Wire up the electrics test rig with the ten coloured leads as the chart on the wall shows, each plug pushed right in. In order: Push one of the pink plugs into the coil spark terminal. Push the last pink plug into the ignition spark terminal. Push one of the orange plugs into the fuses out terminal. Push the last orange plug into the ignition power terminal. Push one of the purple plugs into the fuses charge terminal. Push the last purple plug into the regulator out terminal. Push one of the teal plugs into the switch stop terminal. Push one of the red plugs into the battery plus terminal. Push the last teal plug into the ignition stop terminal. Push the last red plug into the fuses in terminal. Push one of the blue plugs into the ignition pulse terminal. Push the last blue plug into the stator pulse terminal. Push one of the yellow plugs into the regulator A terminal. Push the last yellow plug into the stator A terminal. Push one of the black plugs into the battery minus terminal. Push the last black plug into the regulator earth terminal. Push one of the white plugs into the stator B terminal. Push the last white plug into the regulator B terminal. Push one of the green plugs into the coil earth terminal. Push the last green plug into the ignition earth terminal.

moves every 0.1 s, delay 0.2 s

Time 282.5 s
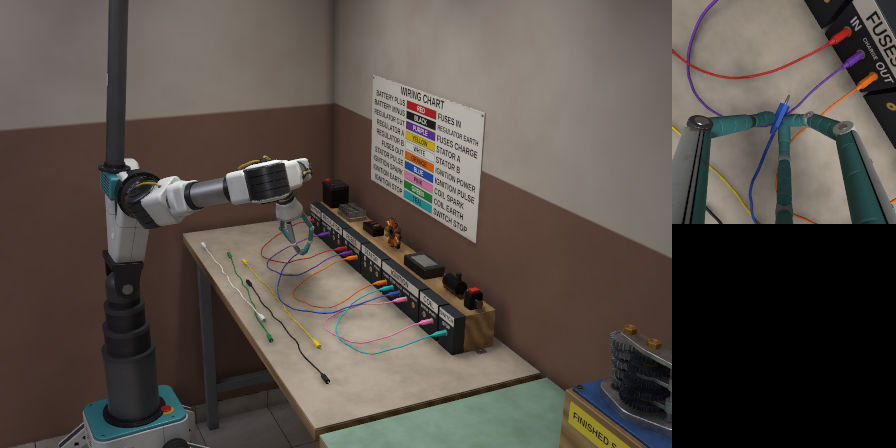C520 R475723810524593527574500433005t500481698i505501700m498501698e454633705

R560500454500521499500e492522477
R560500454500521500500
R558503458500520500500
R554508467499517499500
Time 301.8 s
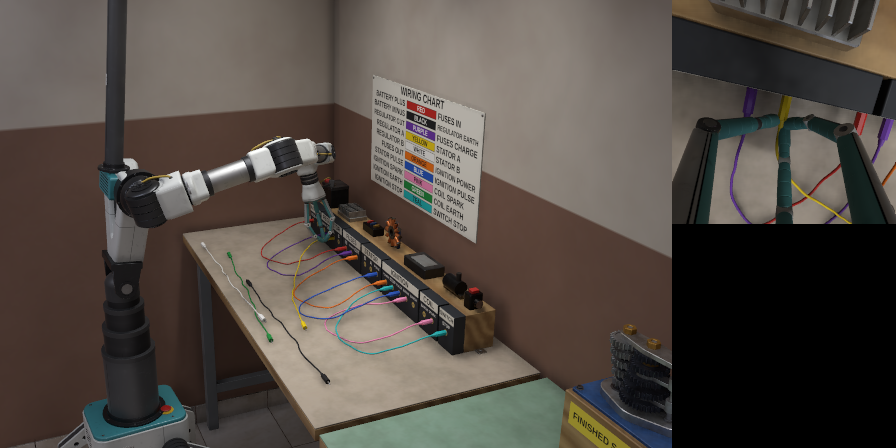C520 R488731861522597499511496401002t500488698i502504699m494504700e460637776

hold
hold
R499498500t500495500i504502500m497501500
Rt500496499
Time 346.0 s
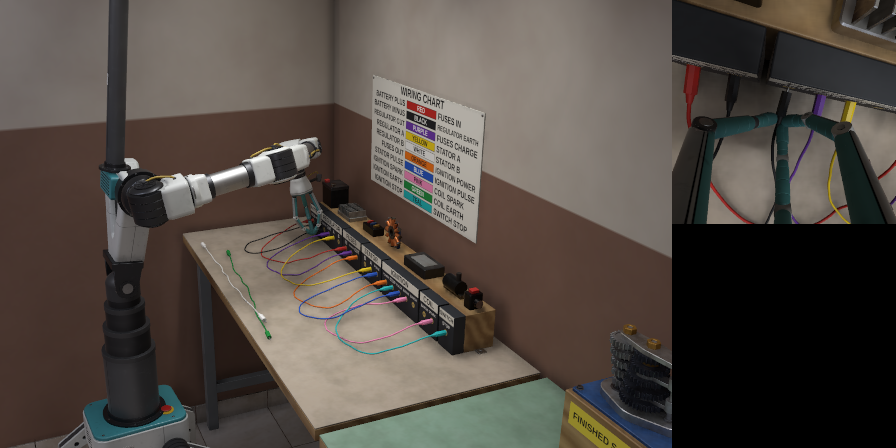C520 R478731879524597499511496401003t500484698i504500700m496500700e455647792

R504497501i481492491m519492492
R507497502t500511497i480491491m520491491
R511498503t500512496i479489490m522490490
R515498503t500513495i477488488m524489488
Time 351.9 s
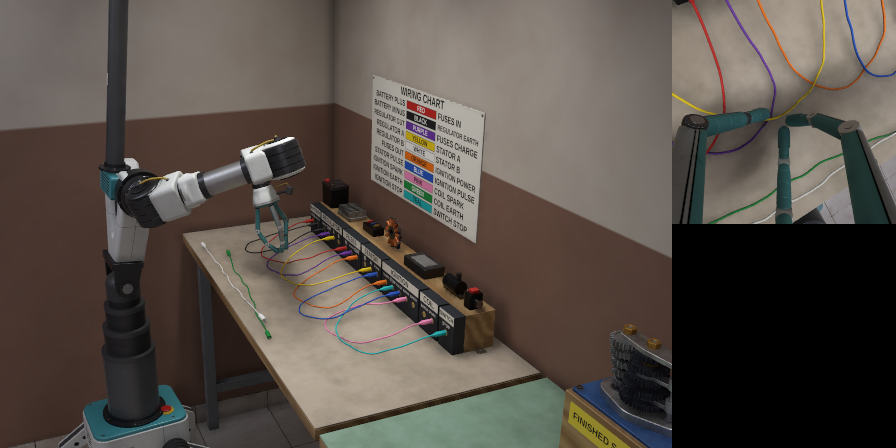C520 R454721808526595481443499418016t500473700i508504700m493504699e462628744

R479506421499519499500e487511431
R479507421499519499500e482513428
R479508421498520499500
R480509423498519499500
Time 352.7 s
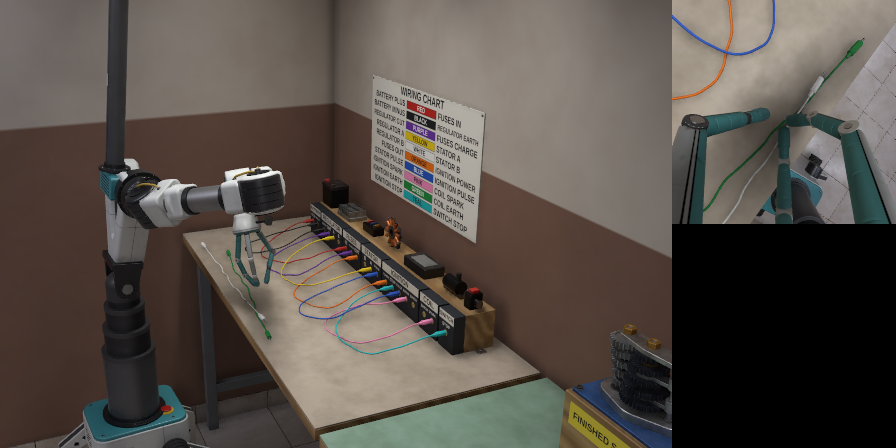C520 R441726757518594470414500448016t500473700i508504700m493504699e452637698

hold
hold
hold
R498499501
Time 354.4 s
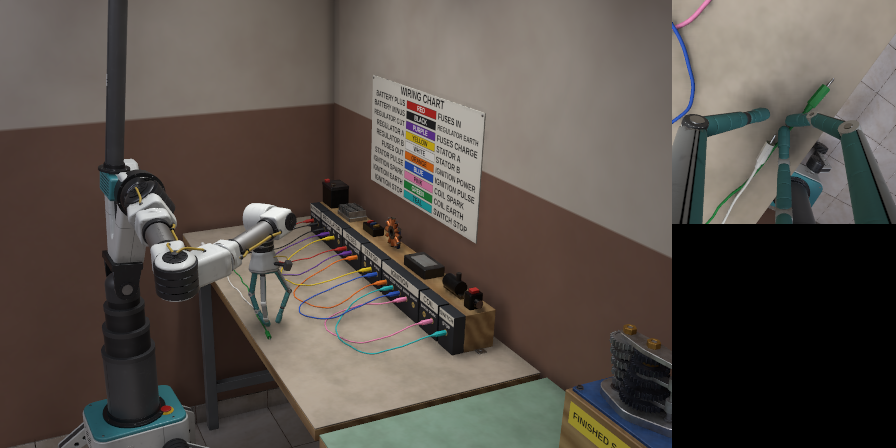C520 R452740726505599489411500455016t500473700i508504700m493504699e406673656

R485501518m498502502e512489504
R486500521m496502503
R487500523m493503503
R487500523m490503503
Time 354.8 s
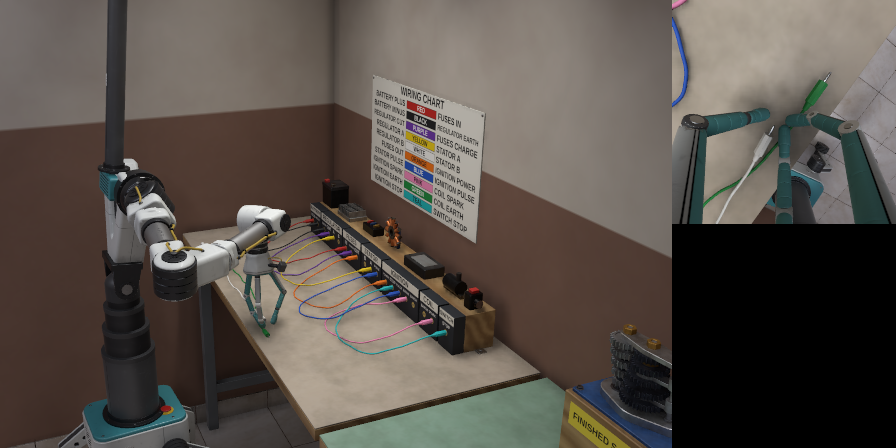C520 R448741728506599489411501455015t500474699i508504700m495504699e407672656

R488501521498500499500t500499500m489502503
R490501517494500497500m488502503
R492502512491500495500
R495502509488500494500
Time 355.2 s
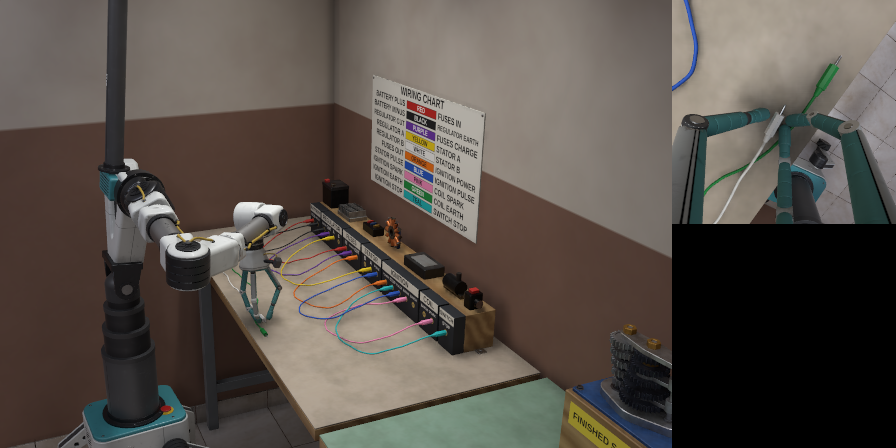C520 R445741735506599488411500455015t500473700i508504700m495504699e414667659

R496502507487500494500
R496503506487500494500
R497503505489500495500
Rm495502502
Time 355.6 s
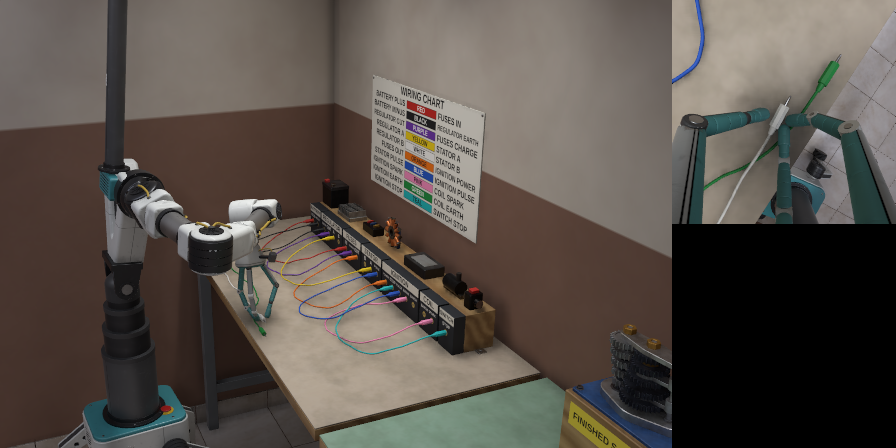C520 R444741737512596477411501455015t500473699i508504700m495503698e427661667

Rt500500501m494502503
Rm492502503
Rm490502503
R498502500m488502503
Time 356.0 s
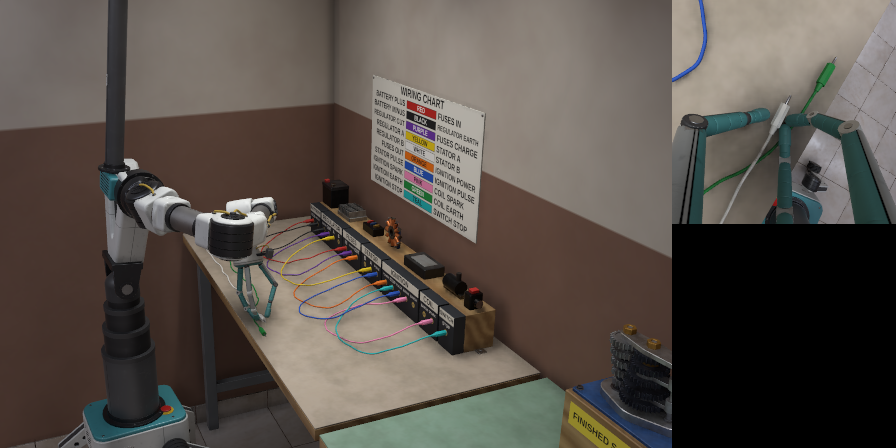C520 R444741738517593468411500455014t500474699i508504700m496504698e436657674

Rt500503500i497499500m500499501
Rt500506500i495498500m501498501
Ri495497500
Rt500506500i494497500m502498501
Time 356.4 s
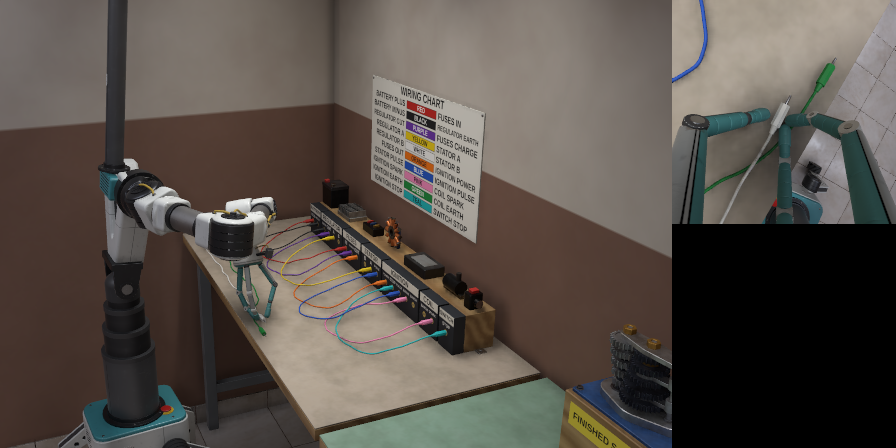C520 R444741738517593468411501455014t500474700i507504700m495504698e436657674

Rt500506500i493497499m502497501
Ri493496499m503497501
Rt500500499i495498498m504497500
Rt500500499
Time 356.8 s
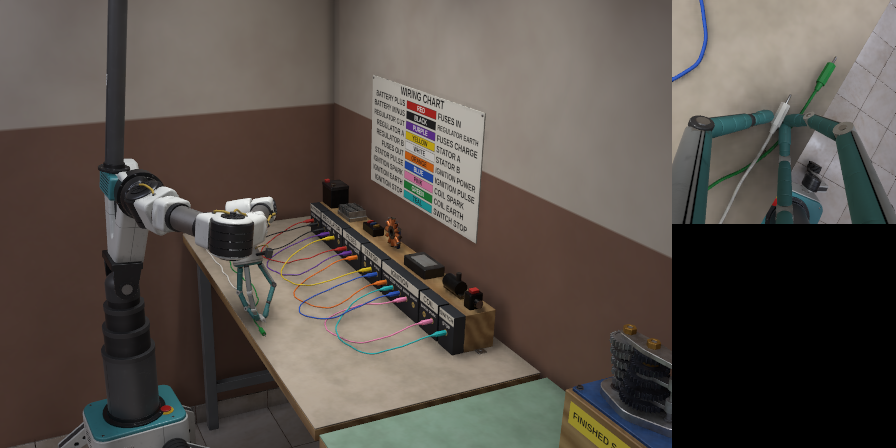C520 R443741738517593468411501455008t500479700i506503701m497503699e436657674

R499501500t500512497i483491492m511493495
R500492500t500522493i471485485m522487488
R500483500t500529489i462480478m531481481
R499481500t500525491i466482481m528483484
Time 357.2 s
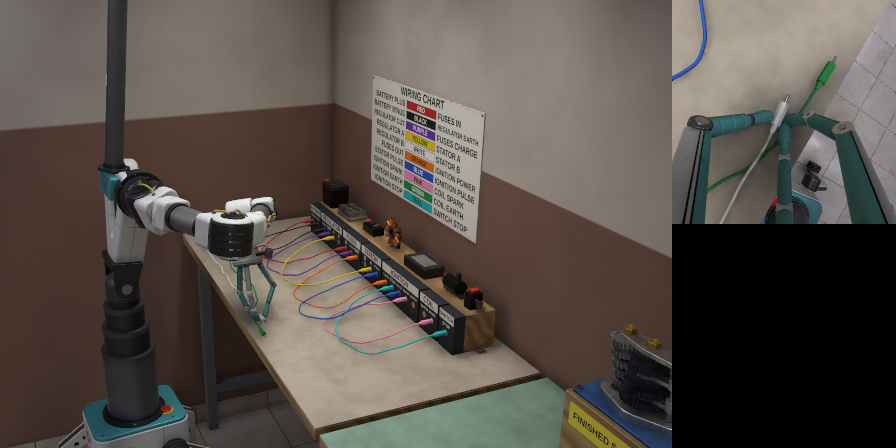C520 R443741738516593468411500455007t500480699i506501701m498502699e436657674

Rt500519494i472485485m522486488
hold
hold
hold
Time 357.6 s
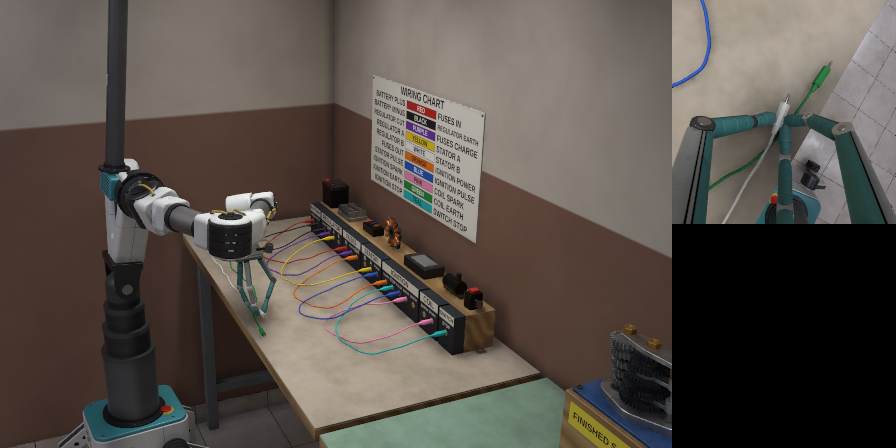C520 R443737737516593468411500455004t500483698i505502701m499503699e435656673

hold
hold
R499499501
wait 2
R501488504500497500500
R505479507500492500500
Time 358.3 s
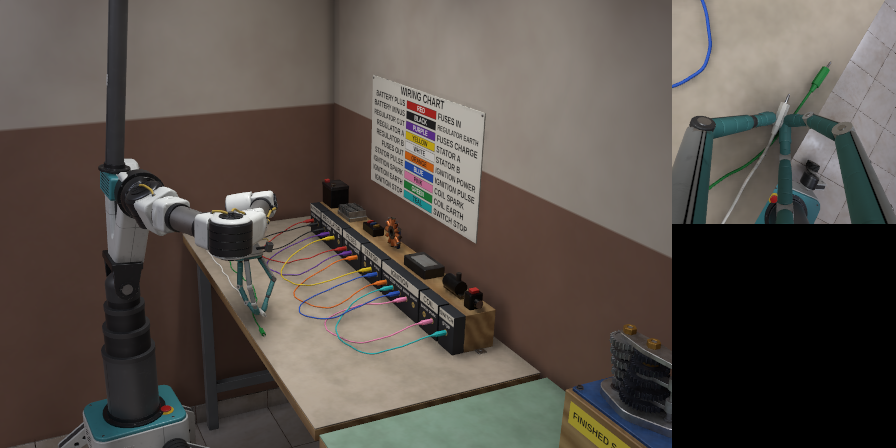C520 R443737737516593468411500455005t500482699i505502701m498503699e436656674

R511474513500482500500
R517478518500473500500e499493499
R522482522500467500500e498494500
R525484524500464499500e495494498
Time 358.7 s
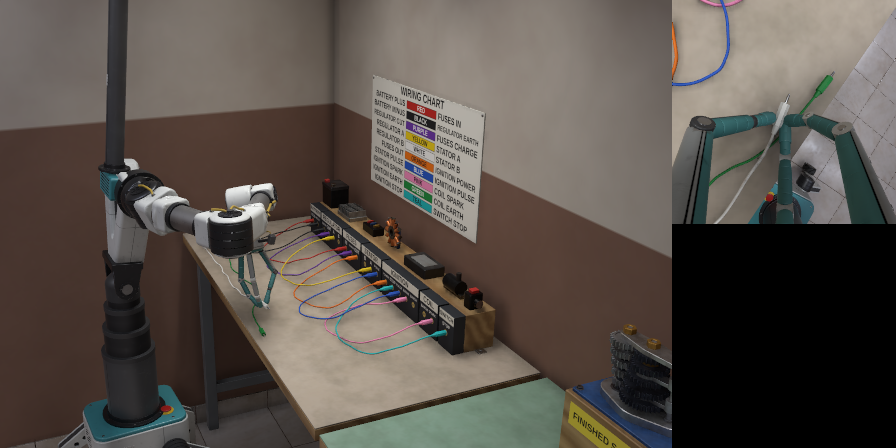C520 R446731740520593470416500445005t500482699i505502701m498503699e436655674

R525486525500462499500
R527486526500462499500
R531487530500462500500
R537488536500463500500
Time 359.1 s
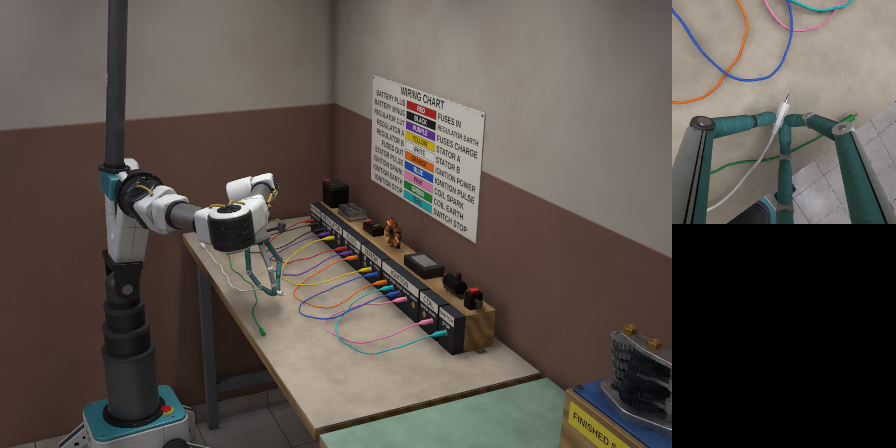C520 R455726748530593480444500417005t500482699i505502701m498503699e436652675

R544491543500465500500
R549494549500468499500e517488518
R551496552501472499500e521485525
R552498554501475499500t500521493i468483483m525484486
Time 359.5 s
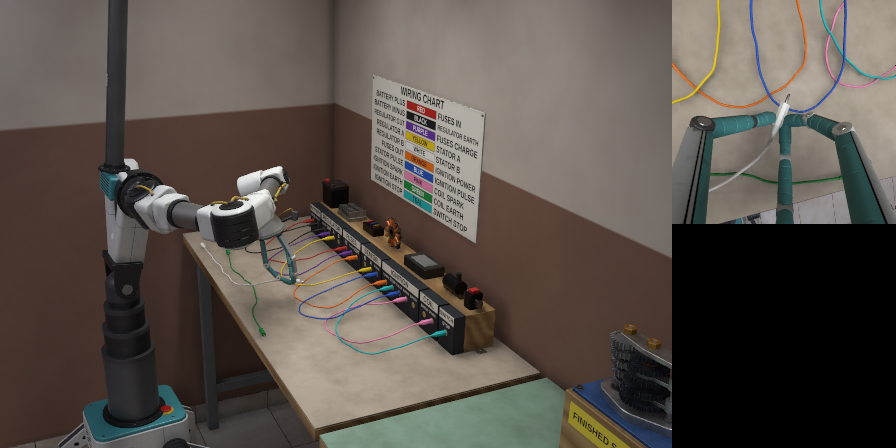C520 R468723760535593493481500402005t500482699i505502701m498503699e438650677

R553499555501477499500t500524491i465481480m528482483
R553500555501478499500t500526490i463480478m531480481
R553500555501479499500e525491541
R552501554501480499500e524494541
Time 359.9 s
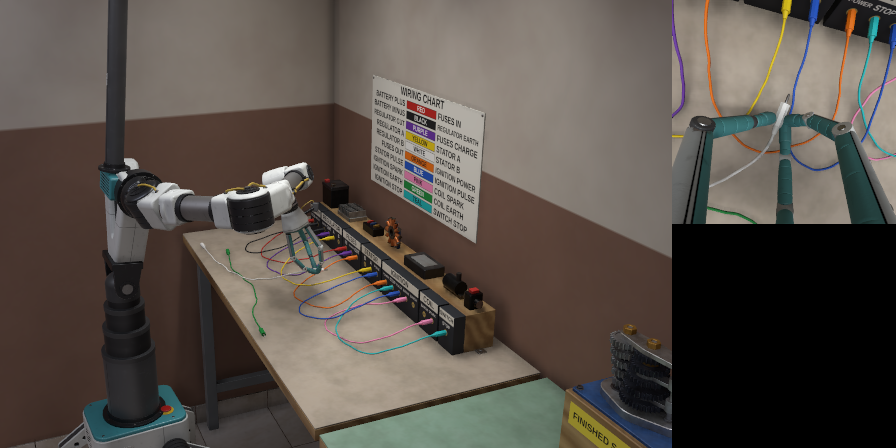C520 R485723778536593503509500400004t500483698i505502701m499503699e447645687

R549506548501482499500
R544512540500486499500
R535517528
R526518518501496499500
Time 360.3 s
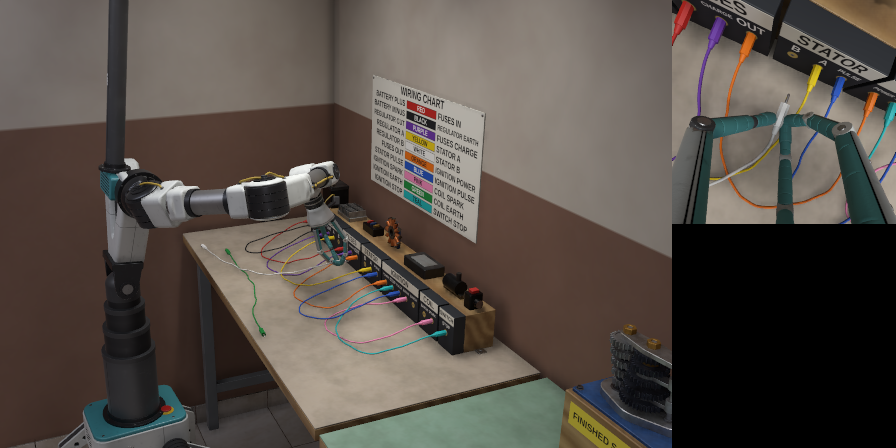C520 R502724795534593511531500405004t500483698i505502701m499503699e455642701

R515514510t500522492i466482481m527483484
R507507504t500518494i472485485m521486488
hold
hold
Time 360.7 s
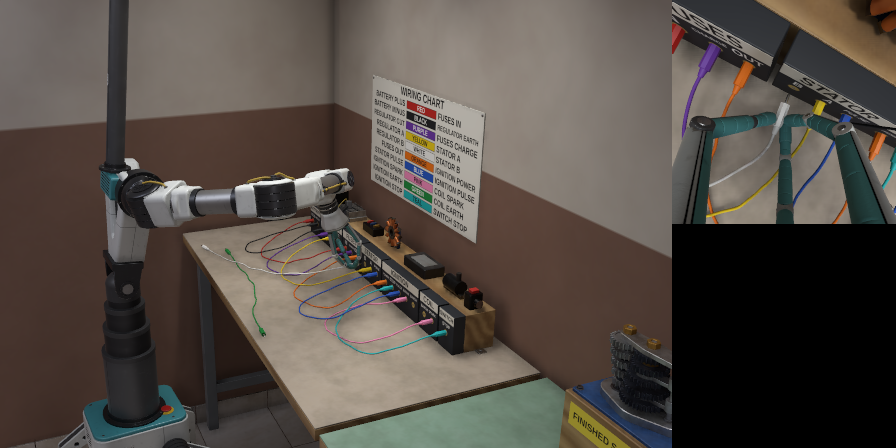C520 R511730801533593513536500407004t500483698i505502701m499503699e459644709

Rm522485488
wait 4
R498498500
hold
hold
R500498501499501500500t500521493i468483483m525483486
R500498502499503500500t500522493i467482482m526483485
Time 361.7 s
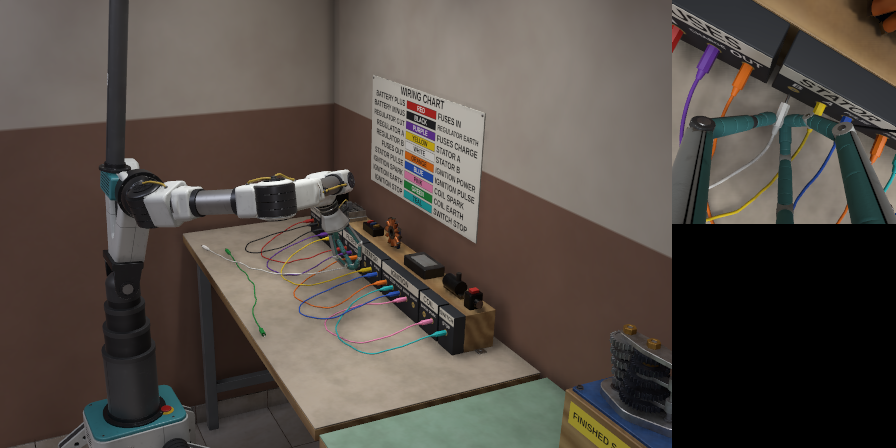C520 R511730802534593513536501407004t500483698i505502701m498503699e459645709

R501498503499505500500
R501498503499506500500
R505498504
R508498505
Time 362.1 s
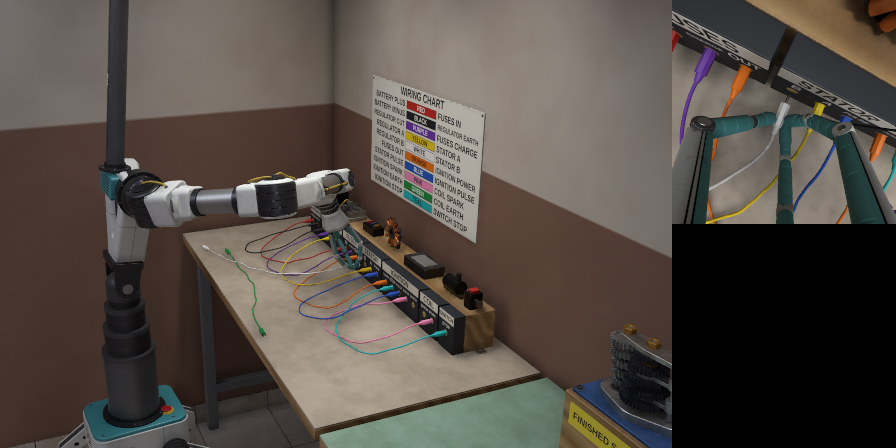C520 R512730802534593512532500405004t500483698i505502701m498503699e460644710

R511499506500501500500
R511499506
R506501503502500496500t500523491i466481480m529482483
R500503500503500492500t500527490i463479477m532480480
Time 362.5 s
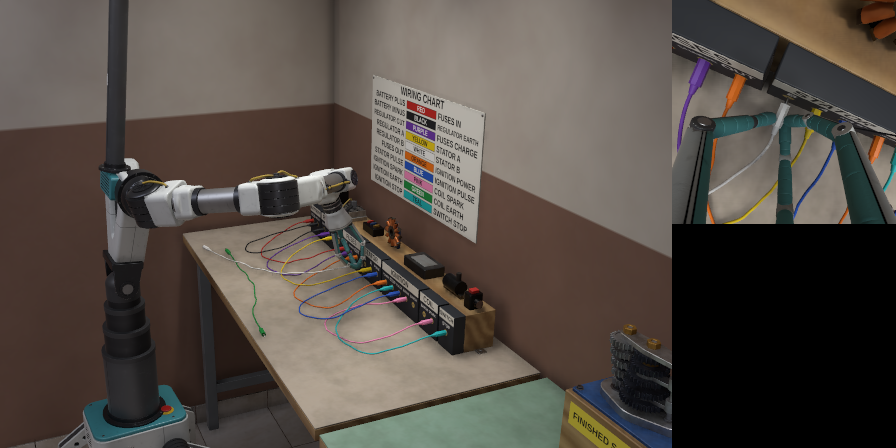C520 R514730803534594510529499404004t500483698i504502701m498503699e461644713

R497503498t500529488i460477474m536478477e496498490
R498501499t500530488i458476473m538477476e497497493
Re499499498
hold
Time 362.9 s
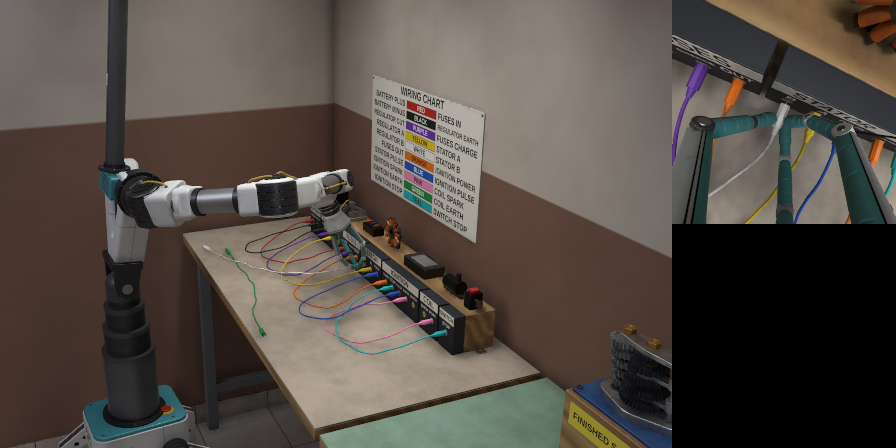C520 R515731803540591512530500404003t500484698i504502701m498503699e460645712

R500499500500500499500
hold
hold
hold
Rt500489500i503502498m495501500
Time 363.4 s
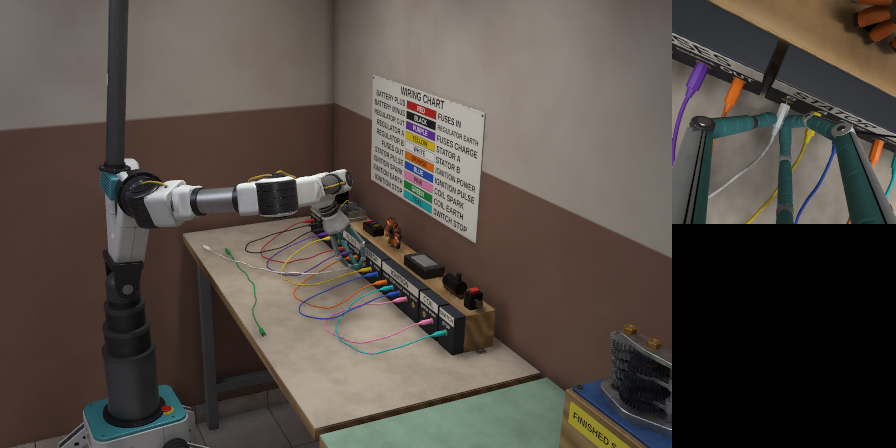C520 R515731803541591512530500404003t500484698i504502701m498503699e460644712

hold
Rt500489500i503502499
hold
Rt500500501
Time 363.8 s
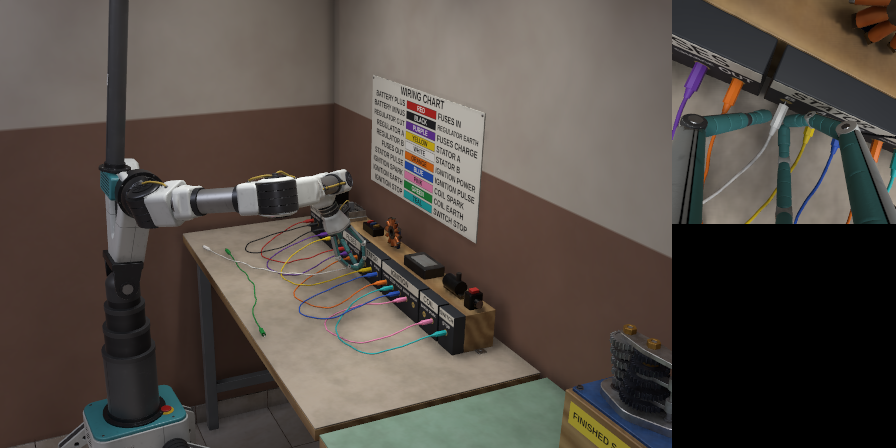C520 R515731803541590512530500404014t500474698i506503699m494504699e460644711

hold
Rt500502502
Rt500501501
hold
hold
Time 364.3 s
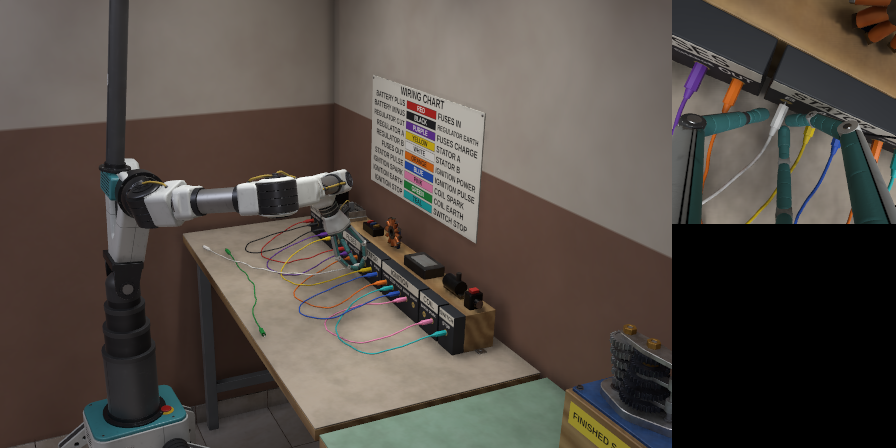C520 R515731803541590512530500404016t500473699i507504700m493504699e460644711

R495499501498506505500t500503500i497499500m502499500
R492498501495512511500t500505500i495497500m504498500
R490498502494516515500t500505500
R489498502494516516500t500505500m504498500
R491499501496512512500t500505500i497499499
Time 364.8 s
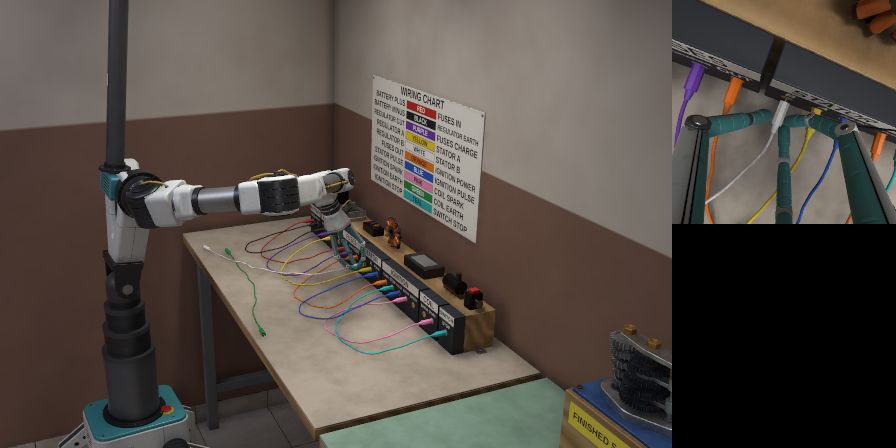C520 R514731803536593507523499403010t500478699i505503700m495503700e461643714

R494498501t500505500
Rt500505500
Rt500505500m505497499
Rt500501499i495498498m503498498
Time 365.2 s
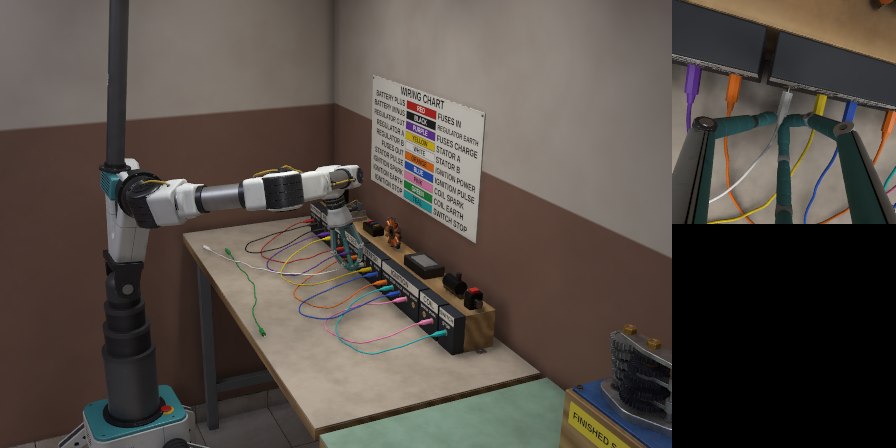C520 R511731803524597499510497401005t500484700i506502701m496502700e463643721

Rt500506498i488494496m510494496
Rt500509497i486493494m512493495
hold
R499498500t500510497i485493493m514493494
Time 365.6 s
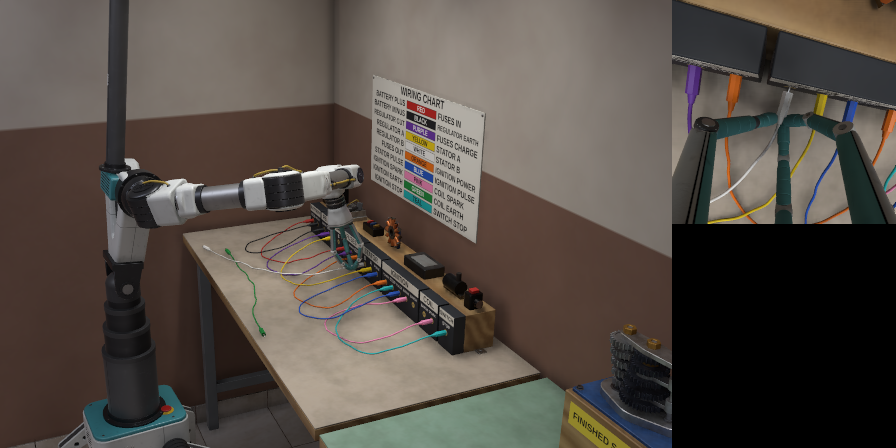C520 R511731803524597499510497401003t500485699i505501701m496501700e463643721

R501496499t500511496i483492492m516492492
R504496500t500512496i482491492m517491492
R507496502i481491492m518491492
R510497504t500513496i480490491m519490492
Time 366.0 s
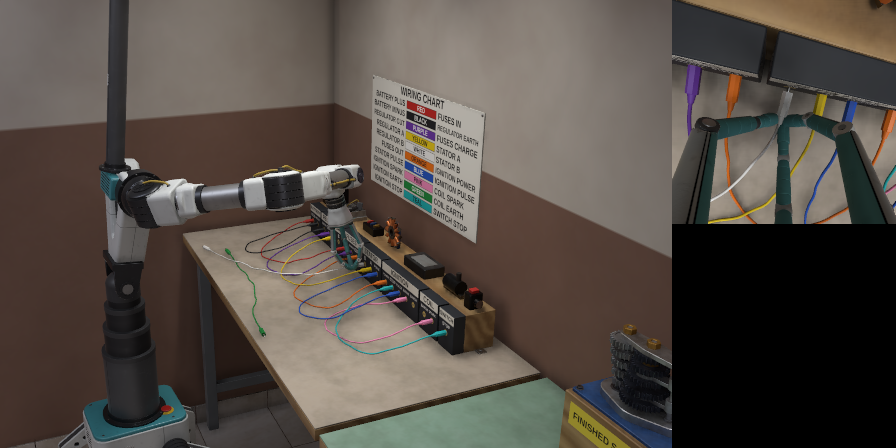C520 R511731803523597499510497401002t500486699i505501700m496501700e463643721

R513497506t500514495i479489490m521489490
R515498506500500499500t500516494i477487488m524487488
R515498506
R505499502
